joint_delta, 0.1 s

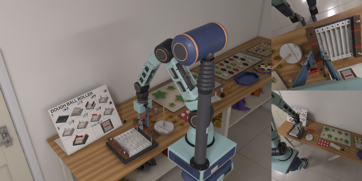R joints -23 25 -17 125 14 31 -1, 415 50 115, 1 0 -100, 8 100 0, 27. Torso joints 448. Base. Camera -659 923 1210, 68 -52 -52, -64 -77 -6

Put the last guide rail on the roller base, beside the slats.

R494508495499513496491486 T501 B500500500
